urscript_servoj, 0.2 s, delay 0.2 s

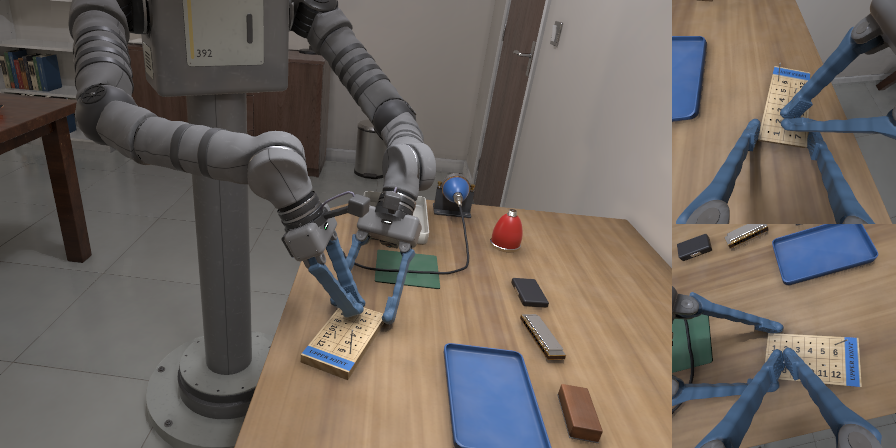R joints 64 11 -66 56 85 -71 8, 727 6 837, 32 39 -86, 77 -64 0, 0. L joints 50 18 -49 67 -137 65 -41, 718 32 823, 41 -53 -74, -79 -61 0, 74. Camera 1280 -342 1303, -78 44 -45, 46 89 6
servoj([1.1205, 0.1917, -1.1563, 0.9788, 1.4786, -1.2359, 0.1365]) # right
rq_move(255) # right
servoj([0.8725, 0.3059, -0.8605, 1.1690, -2.3915, 1.1344, -0.7113]) # left
rq_move(104) # left

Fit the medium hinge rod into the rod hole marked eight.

servoj([1.1199, 0.1912, -1.1563, 0.9779, 1.4779, -1.2349, 0.1354]) # right
rq_move(228) # right
servoj([0.8726, 0.3059, -0.8608, 1.1695, -2.3926, 1.1345, -0.7104]) # left
rq_move(133) # left
